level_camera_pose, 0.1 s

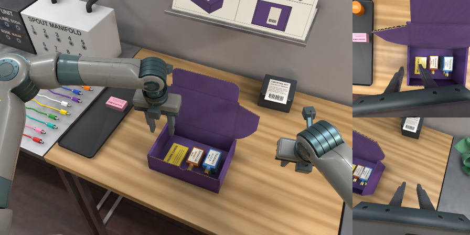R 306 780 528, 10 91 41, 97 0 -24, 38. L -62 803 679, 4 99 14, 97 0 -24, 50. Base. Camera 1785, -2 74 67, 100 2 0
R577695382510591541597500476038 L485701420504599514597500476050 B500500500

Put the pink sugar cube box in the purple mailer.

L465701431501599514600501492050
